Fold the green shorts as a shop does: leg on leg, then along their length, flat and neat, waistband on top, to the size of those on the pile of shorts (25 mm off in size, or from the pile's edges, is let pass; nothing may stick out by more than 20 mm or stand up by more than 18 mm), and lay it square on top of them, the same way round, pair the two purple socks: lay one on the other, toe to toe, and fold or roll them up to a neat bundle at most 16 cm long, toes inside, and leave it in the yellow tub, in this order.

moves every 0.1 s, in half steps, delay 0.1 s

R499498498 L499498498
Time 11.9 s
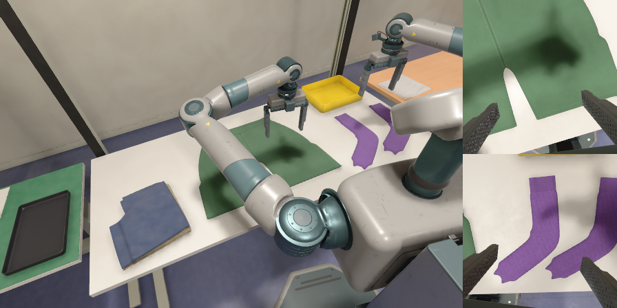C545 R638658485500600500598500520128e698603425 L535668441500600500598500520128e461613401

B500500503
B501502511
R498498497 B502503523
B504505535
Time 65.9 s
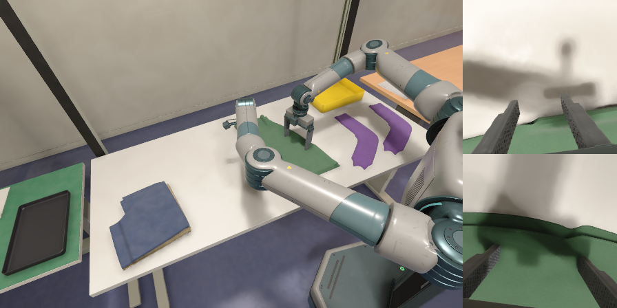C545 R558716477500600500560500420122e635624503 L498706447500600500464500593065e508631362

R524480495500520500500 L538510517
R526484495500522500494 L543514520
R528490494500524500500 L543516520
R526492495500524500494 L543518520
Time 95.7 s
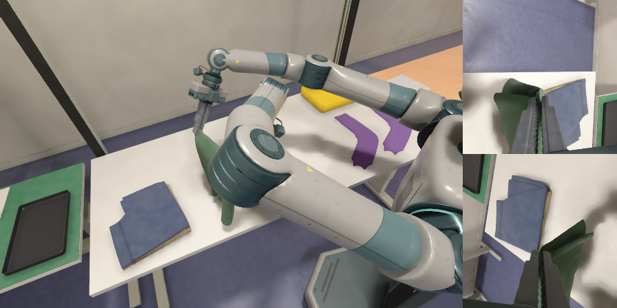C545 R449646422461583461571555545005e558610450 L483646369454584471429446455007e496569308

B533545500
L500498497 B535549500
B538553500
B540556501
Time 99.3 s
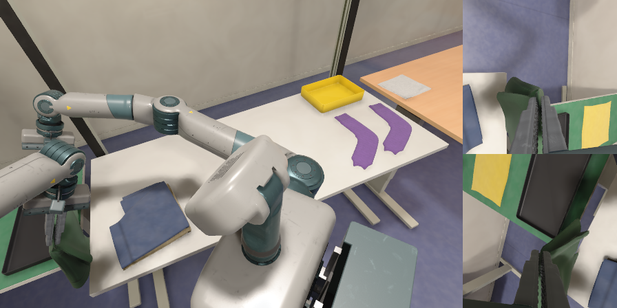C545 R331646375461583460570554546005e440610404 L364646322454584471429446455007e379568261

hold
hold
hold
hold
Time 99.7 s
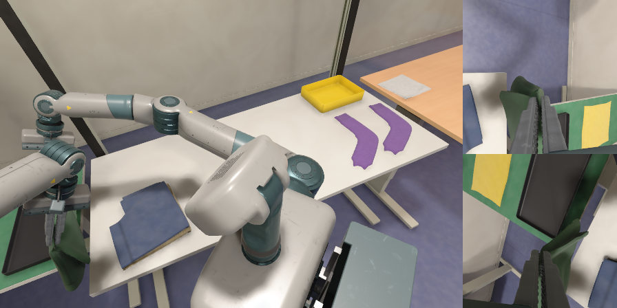C545 R331646375461583460570554546005e440610404 L364646322454584471429446455007e379568261

hold
hold
hold
hold
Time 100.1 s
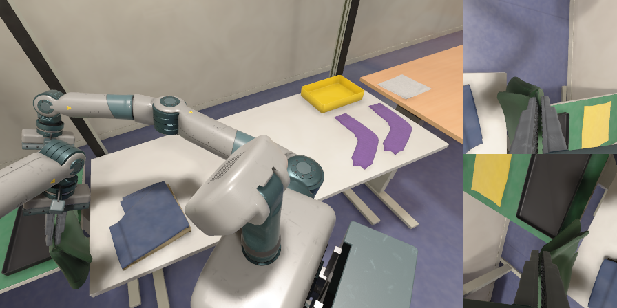C545 R331646375461583460570554546005e440610404 L364646322454584471429446455007e379568261

hold
hold
hold
hold
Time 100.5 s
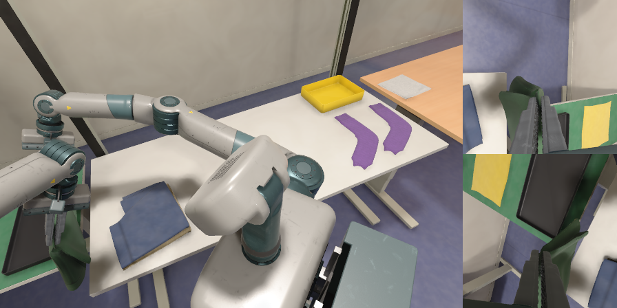C545 R331646375461583460570554546005e440610404 L364646322454584471429446455007e379568261

hold
hold
hold
hold
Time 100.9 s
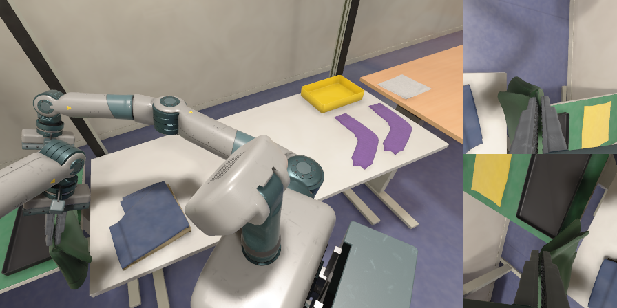C545 R331646375461583460570554546005e440610404 L364646322454584471429446455007e379568261

R503500500 L503502500
R504504502 L504506502
R505510506 L504512505
R506516511 L505516506
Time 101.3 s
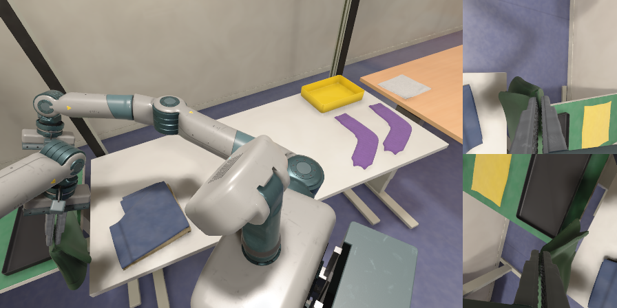C545 R331647375461583460570554546005e440610404 L364647322454584471429446455007e379569261

R508524514 L507522510
R509530516 L511528514
R513536518 L515534516
R517538520500502500500 L519538518
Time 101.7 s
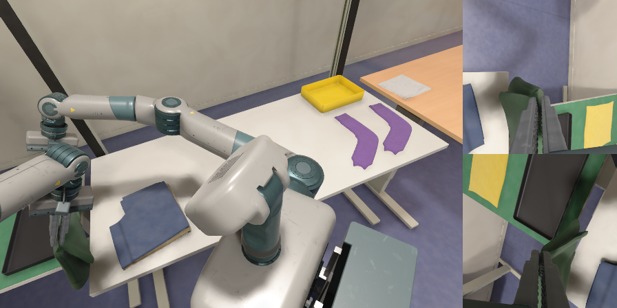C545 R331651377461583460570554546005e442613407 L365651324454584471429446455007e378571264

R527542522 L526542521
R535544524 L534544522
R541542524 L541542524
R545536526 L546538528
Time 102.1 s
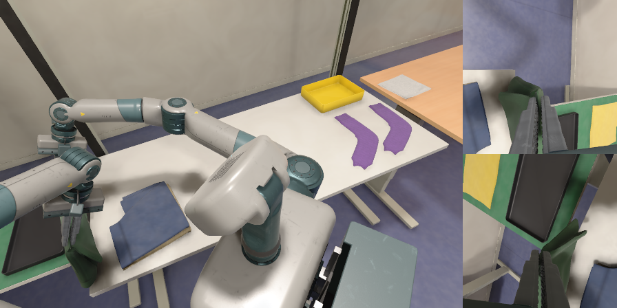C545 R335658380461583461571554545005e446618414 L369658327454584471430445455007e377574271

R550530530 L550532530
R553526530 L553528530
R554524532 L554524532500500500500e515508556
R556524531 L554524532
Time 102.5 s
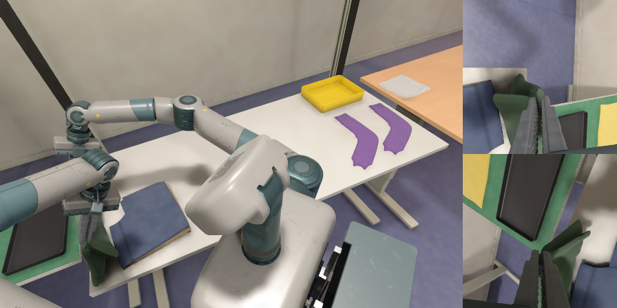C545 R341663385461583461571554545005e452621421 L375663331454584471430445455007e378576277

R554524532 L554522532
R554522532 L554522532
R554522532 L553524530500500500500
R553522530 L553524530
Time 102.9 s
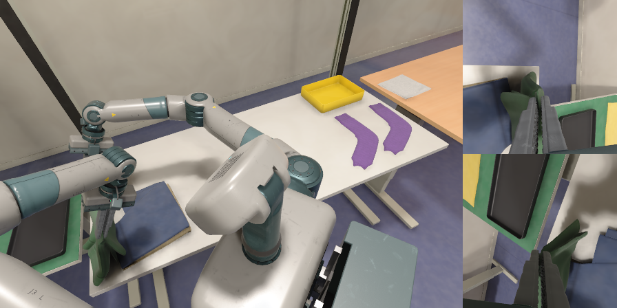C545 R350667390461583461571554545005e460624429 L384667337454584471430445455007e381577286

R553526530 L550526530
R550528530 L550528530
R549532528 L549532528
R546534528 L548536527
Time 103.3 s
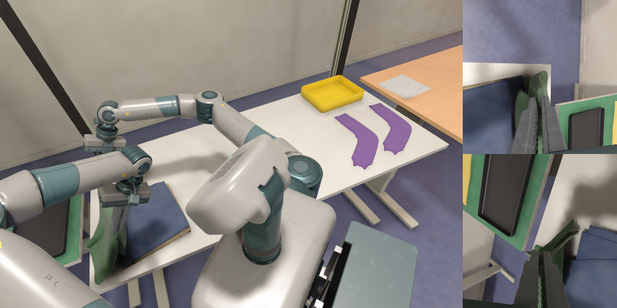C545 R358672395461583461571554545005e468627435 L392671342454584470429445455007e384579295

R546536525 L545538526
R546538525 L545538526
R545538526 L545538526
R546538525 L546538525
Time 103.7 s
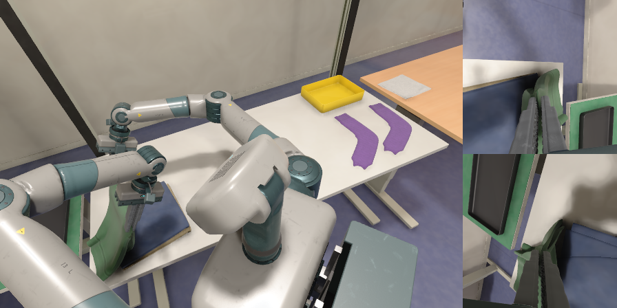C545 R366678400461583461571554545005e477632441 L400678347454584470429445455007e388584305

R545538526e541518522 L546538525
R545538526 L544538525e526526548
R544538525 L544538525
R544538525 L545540526
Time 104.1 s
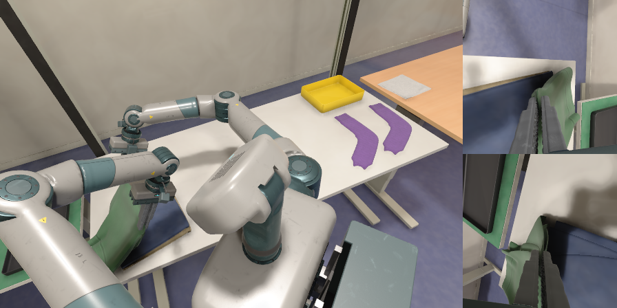C545 R373685405461583461571554545005e484635445 L407685351454584470429445455007e393588313

R544538525 L545540526
R545538526 L545538526
R546538525 L544538525
R546538525 L544538525
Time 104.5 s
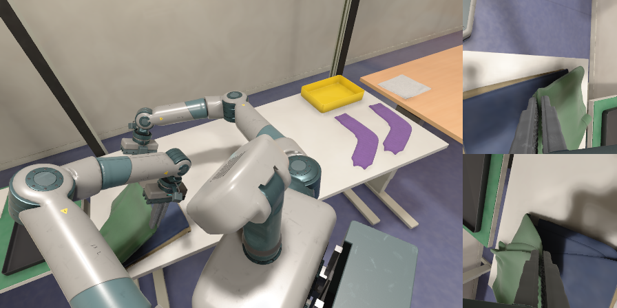C545 R380691409461583461571555545005e492638448 L414691356454584470430445455007e397593321

R544536525 L542536523
R540534523 L541534522
R534530519 L536530521
R530524517 L533526518
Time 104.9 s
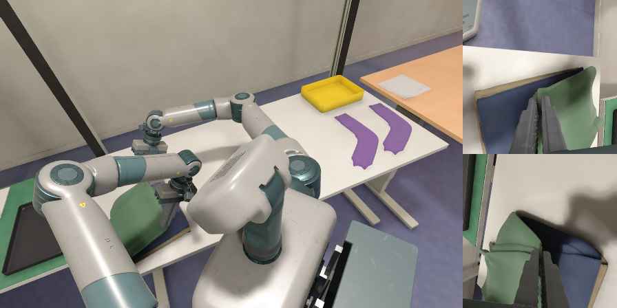C545 R386697413461583461571555545005e497641450 L419697360454583470430445455007e401597326

R527520512 L528522514
R523516510 L523518510
R516512508 L516512508
R512508506 L512508506
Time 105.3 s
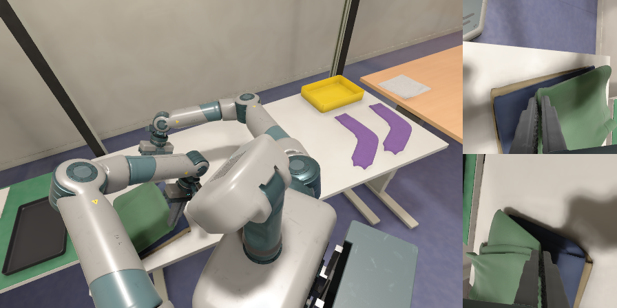C545 R390701415461583461571554545005e501643451 L424701362454584470430445455007e404601330

L507504502
R504500499
hold
hold
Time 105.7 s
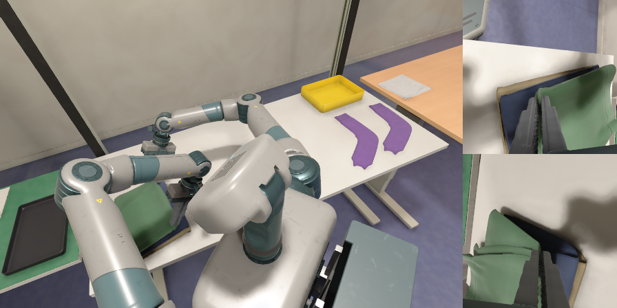C545 R392702417461583461571554545005e503643451 L425702363454584470429445455007e405602331

hold
hold
R500498497 L500498497
R499498496 L499498496
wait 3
R500496497
hold
hold
R503500498 L503500498
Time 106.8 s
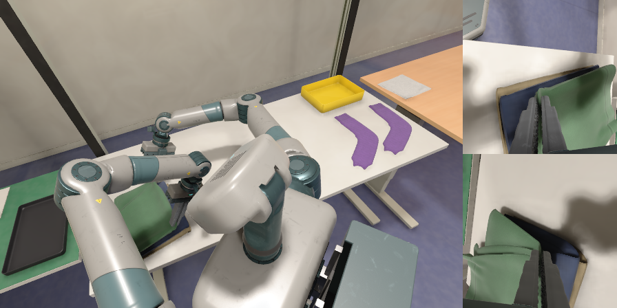C545 R391702416461583461571554545005e502643451 L425702363454584470429445455007e405602331

R506502501 L507502500
R511506504500500503500 L512506503
R515508506 L515510506
R519510508 L517512510500500503500
R519510508500498503500 L519512508e510532517
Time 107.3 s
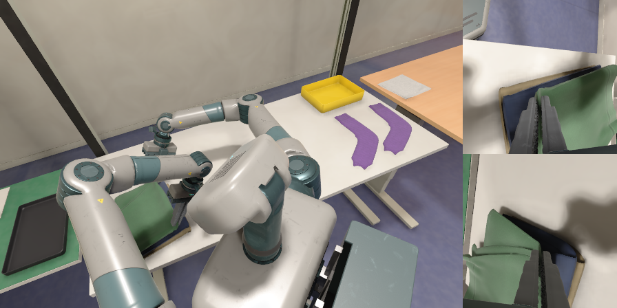C545 R392703417460583461571555545005e504644451 L426703364454584470429445455007e406603332

R519510508 L519512508500500503500e508540517
R517512510498498501500 L519512508e502542513
R517512510498500501500 L517512510500500503500e509536516
R517512510 L519510508
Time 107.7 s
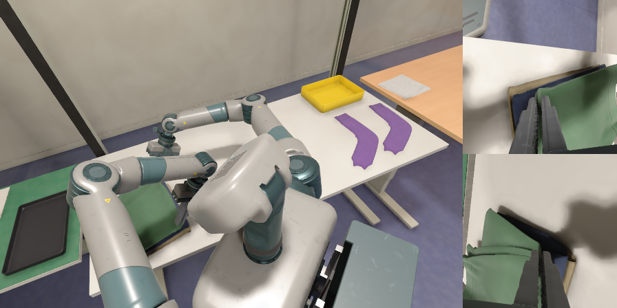C545 R395706419460582460570556545005e508646452 L429706366453583470430444456007e408609335

R516508508500500503500 L516510508
R514506505500500503500 L512508506
L507504502500500500500
hold
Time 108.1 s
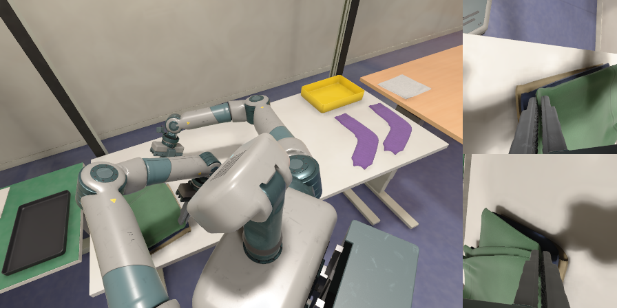C545 R398707420458581459569558544005e511646452 L431707367451582469431443456007e410611337

L504502499
hold
hold
R502500499500500500525 L503502498502500499523
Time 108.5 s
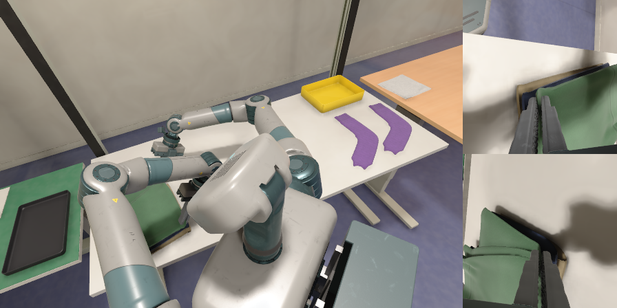C545 R398707420458581459569558544005e511647452 L432707367451581469431442456007e411611337

hold
hold
hold
hold
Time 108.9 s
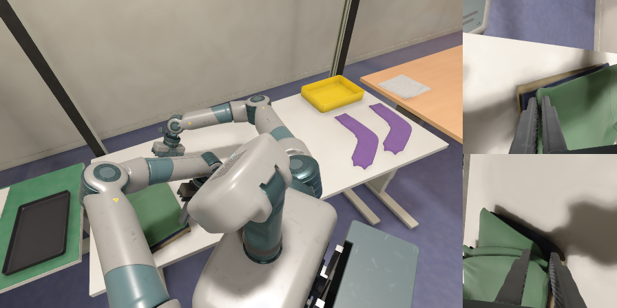C545 R398708421458581459569558544030e511647452 L432707367451581469431442456007e411611337

hold
hold
hold
R503496498 L502496499
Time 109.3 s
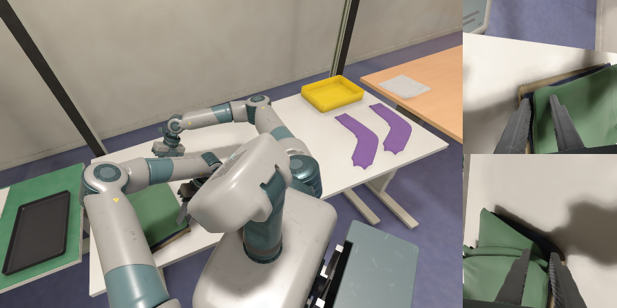C545 R398708421458581459569558544030e511647452 L432708367451582469431442456030e411611337

R504494499 L504494499
R510492503502500499500 L510492503
R516490508 L516490508
R523488510503500498500 L521490512500500497500
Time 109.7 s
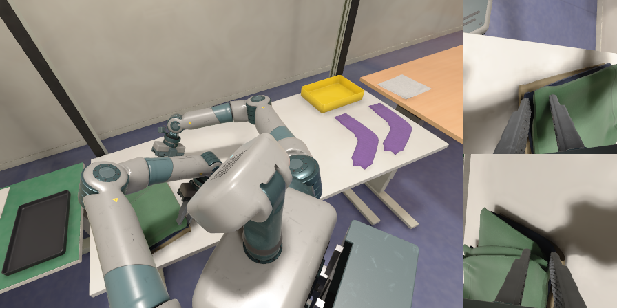C545 R399707421458581459569558544030e512646452 L432707368452582469431443456030e411611337

R528488514502500496500 L528488514502500496500
R528488514502500496500 L529488516504500495500e508512507
R526486515504500495500 L528488514504500495500e506510505
R524484512505500494500 L524486512505500494500
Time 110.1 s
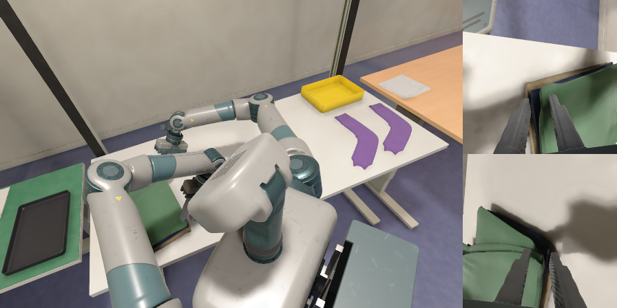C545 R402706423459582460570556544030e515645453 L436706370453583470430444456030e413611338

R520482510506500491500 L519484508506500491500
R516478508507500490500 L516478508506500491500
R515474506507500490500 L513474508507500490500
R511470504507500490500 L512470506507500490500
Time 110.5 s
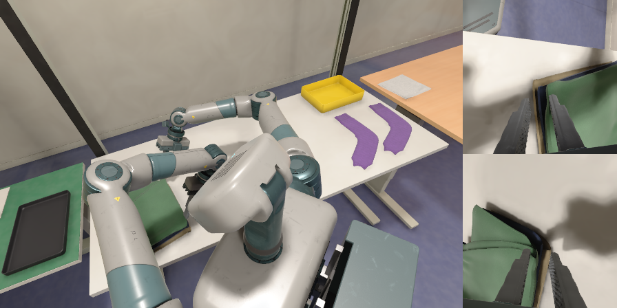C545 R406704425463585462572552546030e516643454 L440703372456586472428448454030e412611338

R511466504507500490500 L511466504507500490500
R510464503507500490500 L510464503507500490500
R507460502507500490500e482470499 L508462501507500490500
R506464501506500491500e482474499 L506466501506500491500
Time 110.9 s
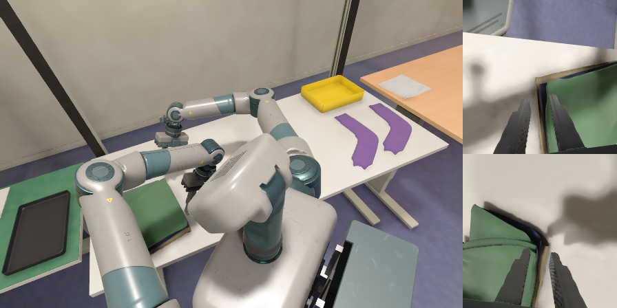C545 R407699427468588465575546547030e514639454 L441699373461589475425454452030e410608335

R504470499504500492500e482474499 L504472499505500494500
R504482499e489490498 L503482498
Re492496499
hold
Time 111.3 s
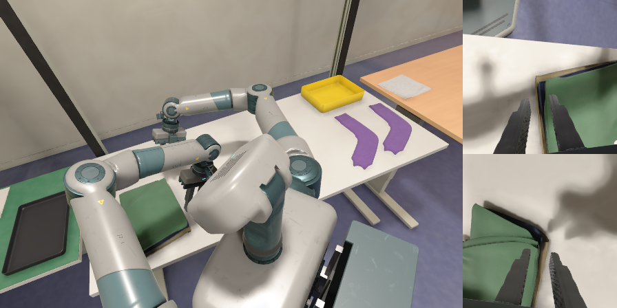C545 R408694427472590468577541548030e512635454 L442694374465591478423459451030e407605333

hold
hold
hold
hold
L500496497500502497540
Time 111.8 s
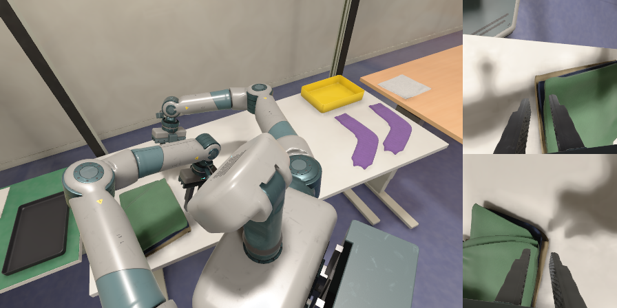C545 R408694427472590468577541549030e512635454 L442694374465591478423459451030e407605333

L498494497500506497540
L496490495502510496540
L492486493501516494540
L490482493501524492540
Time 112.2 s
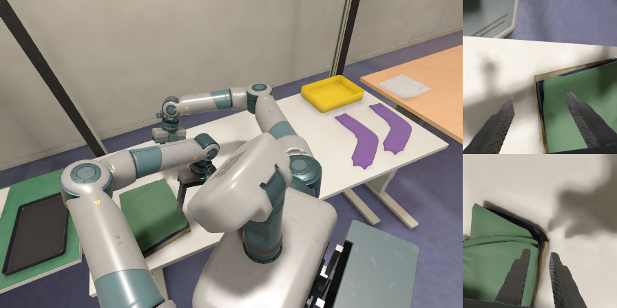C545 R408694427472590468577541549030e512635454 L442693374466592480420461454110e405604332

L486480491503530490518
L483478490503534488500
L482476489503538488500
L482474489502540486500
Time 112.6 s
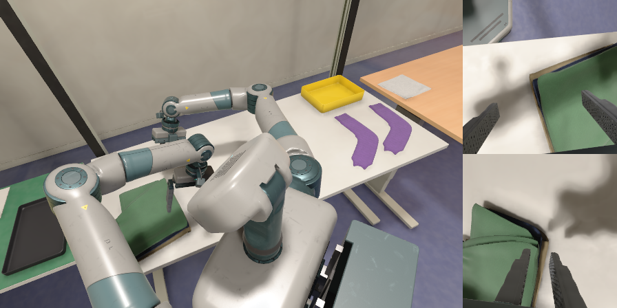C545 R408694427472590468577541549030e512635454 L439690373469594486412466467128e401603328

L479474488505540486500
L477474490504540485500
L477476490504540485500
L476478491502542486500
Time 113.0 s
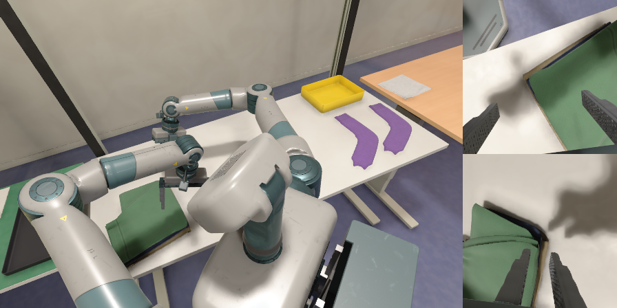C545 R408694427472590468577541548030e512635454 L436686371474596494405473487128e393601321

L476478491502542486500
L474480492500542487500
L473480490499540488500
L470480490497540490500
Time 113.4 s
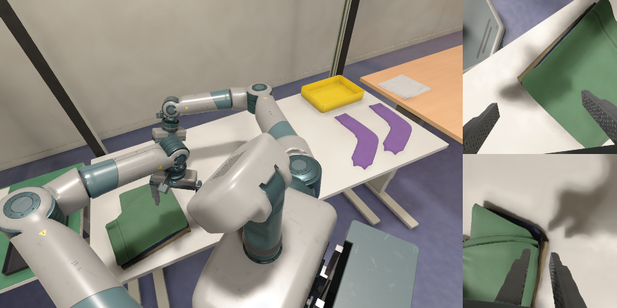C545 R408694427472590468577541548030e512635454 L432683371481598500402481509128e386602313

L470482490494540492500
L467482490492542493500
L467482490491542494500
L464482489492542496500
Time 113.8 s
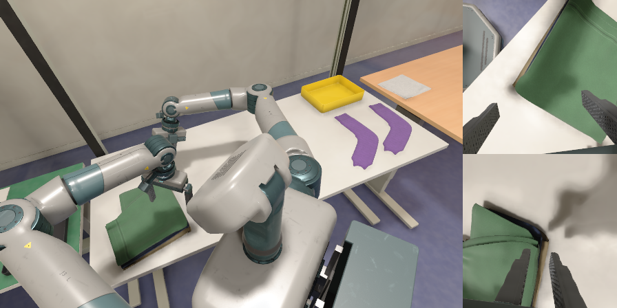C545 R408694427472590468577541549030e512635454 L427680369486599501406486532128e381603307

L463484488490542497500
L462484486490542497500
L462484486491542494500
L460484487491542494500
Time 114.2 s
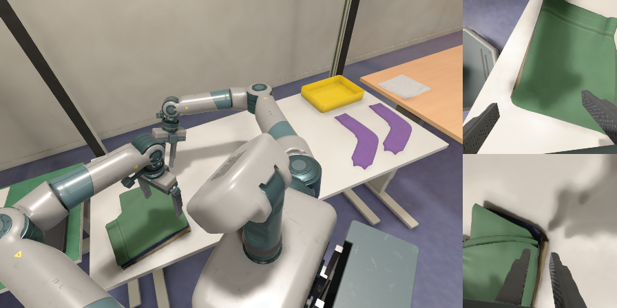C545 R408694427472590468577541549030e512635454 L421678368488599499416490553128e377604302

L459486488491542494500
L460488487492540496500
L462490489492536496500
L466490488493532498500
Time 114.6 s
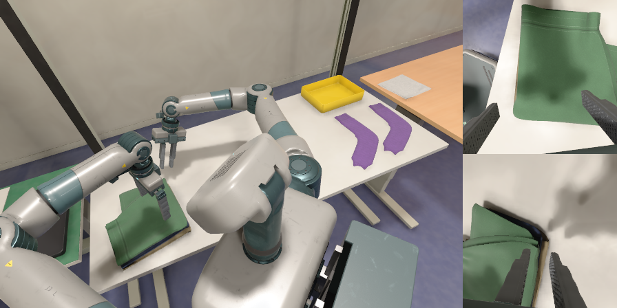C545 R408694427472590468577541549030e512635454 L414676366490599497430496572128e375605298

L473492490493526498500
L480494493496520498500
L485496494496514498500
hold
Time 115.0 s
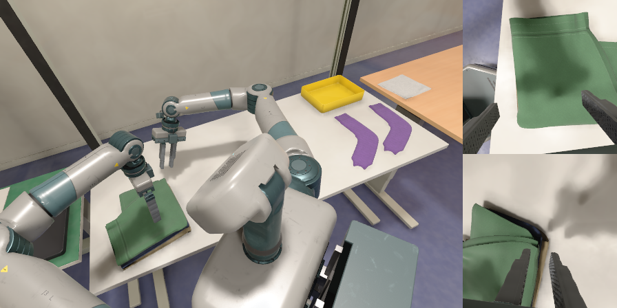C545 R408694427472590468577541549030e512635454 L410675365491599494441499581128e373606296

hold
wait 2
L492502496501500502460
L479510496502500499460
L460520493502502499460
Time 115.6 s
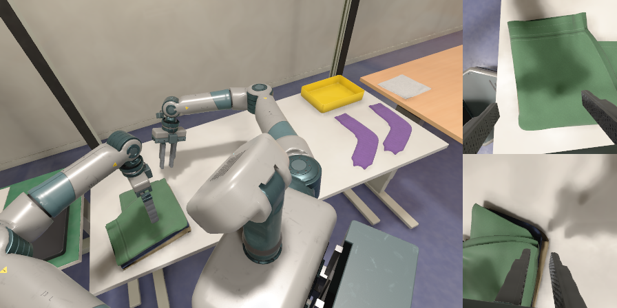C545 R408694427472590468577541548030e512635454 L409675365492599494443500582128e373606295

L441530492502502496460
L427536490502502496460
L422542489504502495460
L419544488505502496461
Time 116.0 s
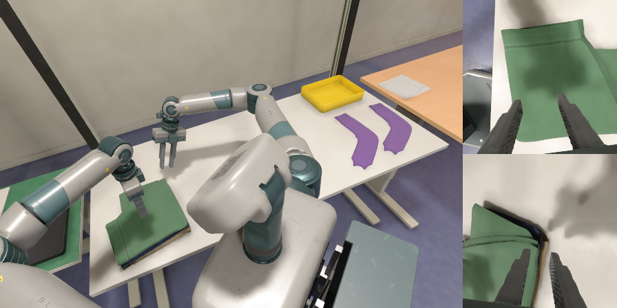C545 R408694427472590468577541549030e512635454 L401679365493600495444501583048e370610291

L419544488505502496500
L418544487505502496500
L419544488
L417544490505502496500
